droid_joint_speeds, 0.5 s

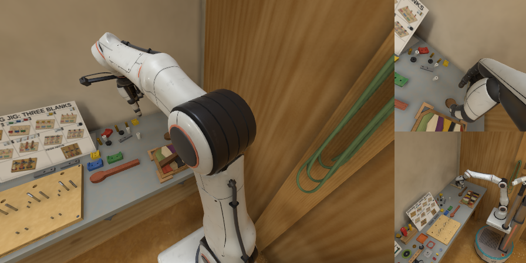R joints -11 9 83 -38 67 1, 676 70 287, -5 -15 -99, 100 -8 -4, 34, tips 21 28 176, 22 105 178, 9 61 106, -14 57 94, -30 55 85. Torso joints 469. Base. Camera 15 116 672, 66 -36 -66, -48 -88 0

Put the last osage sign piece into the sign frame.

[0.12, 0.25, -0.32, 0.90, -0.05, -1.74, 0.75, 0.000, 0.000, 0.000, 0.000, 0.000, 0.000, 0.000, 0.000, 0.000, 0.000, 0.000, 0.000, 0.000, 0.000, 0.000, 0.000, 0.000, 0.000, 0.000]
